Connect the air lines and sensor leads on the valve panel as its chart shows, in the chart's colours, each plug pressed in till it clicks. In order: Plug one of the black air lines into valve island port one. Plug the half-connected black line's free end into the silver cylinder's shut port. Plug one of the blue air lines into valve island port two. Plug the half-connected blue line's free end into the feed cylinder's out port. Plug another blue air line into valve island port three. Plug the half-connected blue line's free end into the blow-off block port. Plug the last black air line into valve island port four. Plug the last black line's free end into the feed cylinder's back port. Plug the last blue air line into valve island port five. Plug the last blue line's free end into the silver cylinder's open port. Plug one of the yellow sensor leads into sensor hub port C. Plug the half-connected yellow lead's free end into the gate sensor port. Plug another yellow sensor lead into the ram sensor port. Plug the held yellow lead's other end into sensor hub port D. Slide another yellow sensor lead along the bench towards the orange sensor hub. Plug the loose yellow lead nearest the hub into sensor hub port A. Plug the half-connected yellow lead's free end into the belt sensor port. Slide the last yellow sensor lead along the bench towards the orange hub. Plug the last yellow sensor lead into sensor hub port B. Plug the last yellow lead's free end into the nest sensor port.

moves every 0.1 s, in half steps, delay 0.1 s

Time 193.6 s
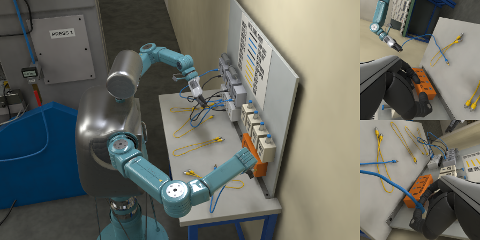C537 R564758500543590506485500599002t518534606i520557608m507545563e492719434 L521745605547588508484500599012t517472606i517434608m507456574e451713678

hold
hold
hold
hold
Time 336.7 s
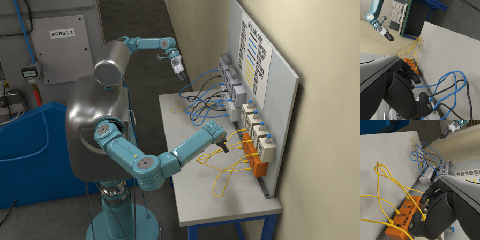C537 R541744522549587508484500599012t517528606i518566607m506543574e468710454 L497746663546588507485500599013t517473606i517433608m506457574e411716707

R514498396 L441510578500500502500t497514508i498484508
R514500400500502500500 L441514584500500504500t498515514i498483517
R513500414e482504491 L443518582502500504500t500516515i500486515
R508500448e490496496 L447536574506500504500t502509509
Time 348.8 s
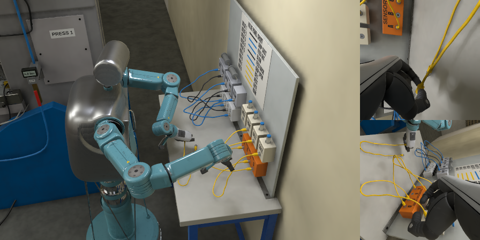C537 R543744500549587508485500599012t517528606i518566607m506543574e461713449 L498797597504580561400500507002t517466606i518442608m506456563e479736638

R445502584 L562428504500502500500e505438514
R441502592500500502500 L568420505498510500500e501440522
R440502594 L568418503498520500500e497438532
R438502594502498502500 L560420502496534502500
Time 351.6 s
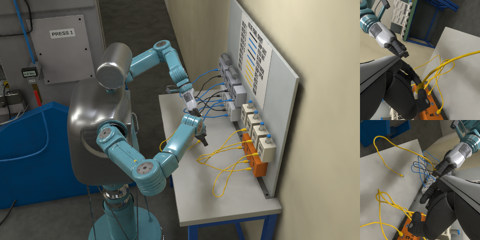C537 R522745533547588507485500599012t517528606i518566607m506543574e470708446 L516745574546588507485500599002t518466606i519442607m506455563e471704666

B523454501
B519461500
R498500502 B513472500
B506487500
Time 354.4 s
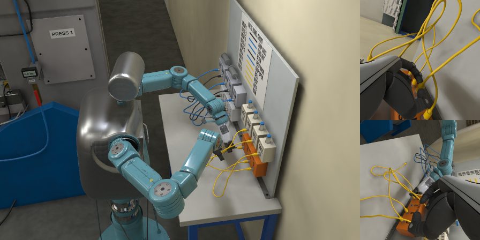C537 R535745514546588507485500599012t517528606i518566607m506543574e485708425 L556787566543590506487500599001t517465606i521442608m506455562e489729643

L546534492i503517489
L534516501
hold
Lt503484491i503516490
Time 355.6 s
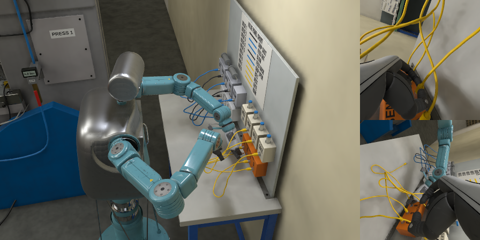C537 R535745514546588507485500599012t517528606i518566607m506543574e485708425 L563793563543590506487500599002t517465606i519442608m506455562e492735634

L514506491500496500500
L516504491
L514502497
L514500503
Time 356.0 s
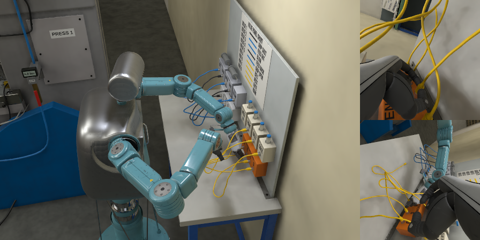C537 R535745514546588507485500599012t517528606i518566607m506543574e485708425 L566794562543590507486500599002t517465606i519442608m506455562e493736632

L512500502
L510500502500500498500
Lt501490495i502511494m500500501
L504500502t501488494i502512493
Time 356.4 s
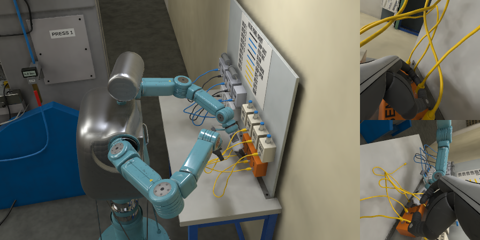C537 R535745514546588507485500599012t517528606i518566607m506543574e485708425 L567794562544590506486500599002t518465606i519442608m506455562e494736630

Lt501486493i502514492
Lt501484491i502515490
Lt502482489i504517488
L506498498500502500500
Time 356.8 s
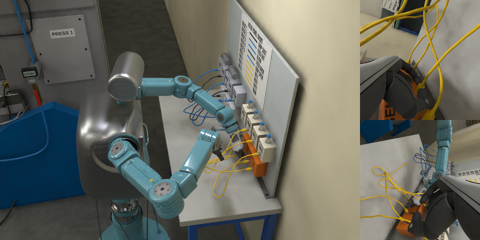C537 R535745514546588507485500599012t517528606i518566607m506543574e485708425 L567794562544590506486500599001t518465606i520443608m506455563e493736630

L510498500i503517489
L518498507500502500500
L524498511
L528498513
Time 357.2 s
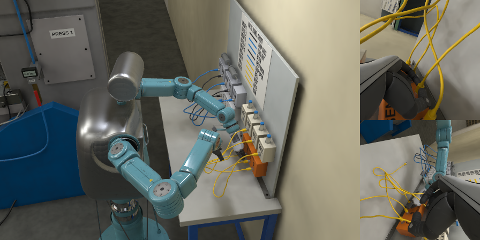C537 R535745514546588507485500599012t517528606i518566607m506543574e485708425 L568794562543590505487500599001t519465606i518442608m506455563e494737629

L526498513
L521496515
L514496511
L500496502e500488508
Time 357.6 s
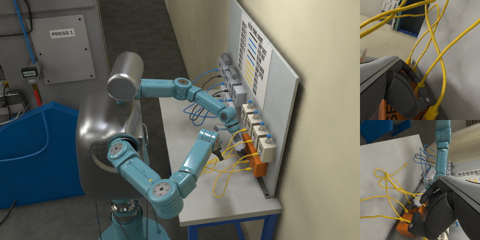C537 R535745514547588507485500599012t517528606i518566607m506543574e485708425 L570794562543590505488500599001t520465605i518442608m506455563e494738627

L496498498e500486508
L496498498
hold
Lt501486493i503514491m500500499
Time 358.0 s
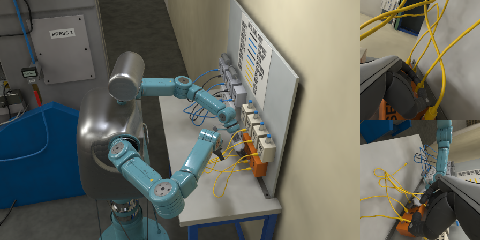C537 R535745514546588507485500599012t517528606i518566607m506543574e485708425 L569794562544590506487500599001t519465605i518442608m506455563e494736629

hold
Lt501489494i503512493
L500500498t500496498i500504498m500500501
L496498496t499500500i498500500m500500501
L478480493t499501500i495498500
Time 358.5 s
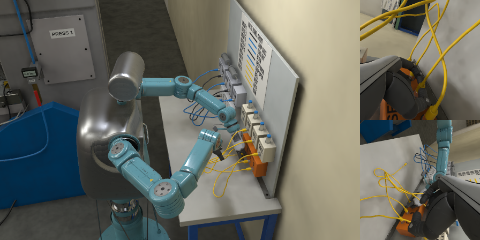C537 R535745514546588507485500599012t517528606i518566607m506543574e485708425 L569794563544590506487500599002t519465606i523443609m506455562e494736629

L460458499t500502500i499499499
L447438520t500503501i499498499
L448432546t500506500i499493499m500501504
L454430564m500502507
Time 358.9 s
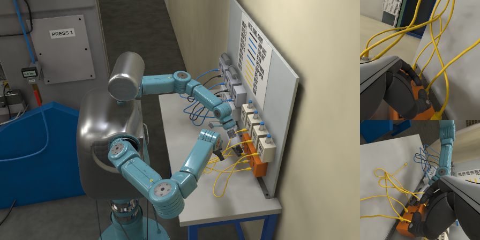C537 R535745514546588507485500599012t517528606i518566607m506543574e485708425 L562786563544590506487500599005t518468606i519440608m506455563e492731636

L457428568t499503500i499496500m500502508e457458572
L464418557500500500500m500500506e460454561
L470408541m500499504e471452539
L479402527500500500500e477450525
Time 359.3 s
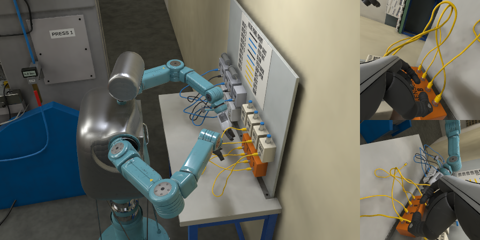C537 R535745514546588507485500599012t517528606i518566607m506543574e485708425 L554771576545589506487500599012t518472606i517434608m506457571e484722650

L483400523500498498500e479452519
L472420541500498498500m500500501
L460442565500498498500
L451468584500500498500
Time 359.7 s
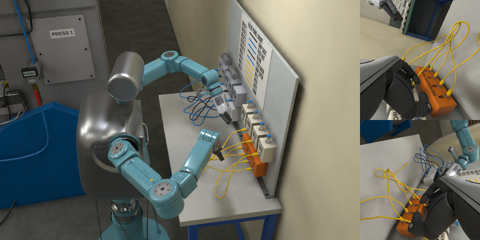C537 R535746514546588507485500599012t517528606i518566607m506543574e485708425 L549752582546589506486500599012t517472606i517434608m506456574e478713657

L449482592500500498500
L446490594502498498500
L446492594502498498500
L446492594e412506545
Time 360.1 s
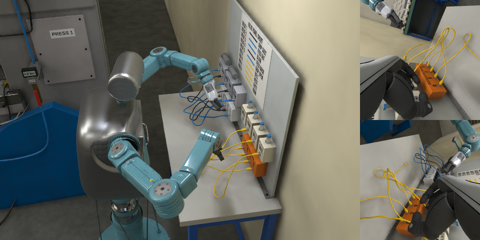C537 R535745514546588507485500599012t517528606i518566607m506543574e485708425 L538746601548588507485500599012t517472606i517434608m506456574e463714669

L449492592500500498500e413508537
L455492582e417508531
L461494569
L476496541
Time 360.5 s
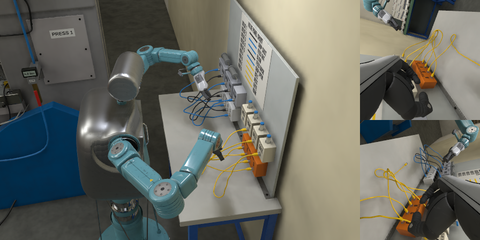C537 R535745514546588507485500599012t517528606i518566607m506543574e485708425 L528745619549587507485500599012t517472606i517434608m506456574e445716678

hold
hold
hold
hold
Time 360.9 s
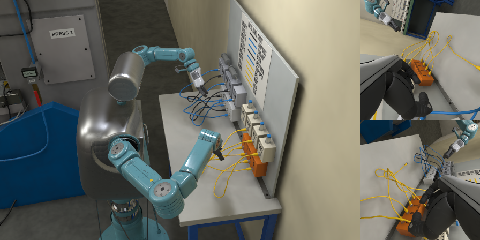C537 R535745514546588507485500599012t517528606i518566607m506543574e485708425 L525744625549587507485500599012t517472606i517434608m506456574e440716679

hold
hold
hold
hold
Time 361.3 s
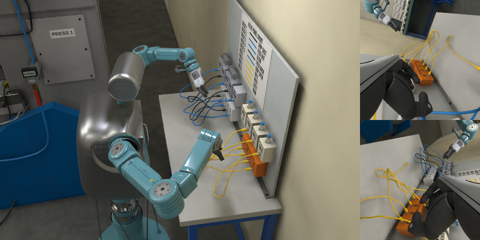C537 R535745514546588507485500599012t517528606i518566607m506543574e485708425 L525744624549587507485500599012t517472606i517434608m506456574e440716679

hold
hold
hold
hold
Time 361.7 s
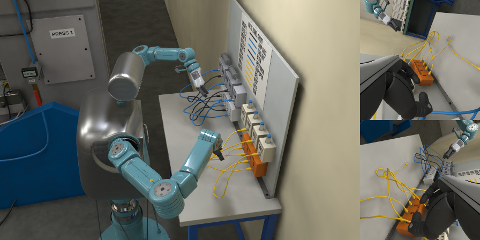C537 R535745514546588507485500599012t517528606i518566607m506543574e485708425 L525744624549587507485500599012t517472606i517434608m506456574e440716679

hold
hold
hold
hold
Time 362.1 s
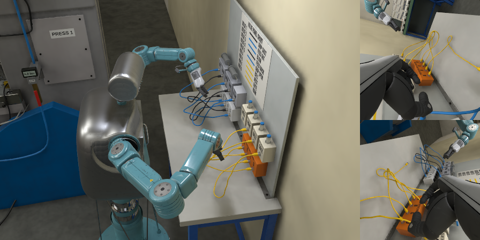C537 R535745514546588507485500599012t517528606i518566607m506543574e485708425 L525744624549587507485500599012t517472606i517434608m506456574e440716679

hold
hold
hold
hold
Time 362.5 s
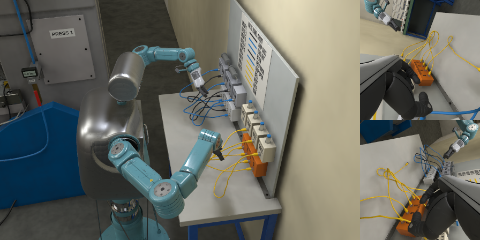C537 R535745514546588507485500599012t517528606i518566607m506543574e485708425 L525744624549587507485500599012t517472606i517434608m506456574e440716679

hold
hold
hold
hold
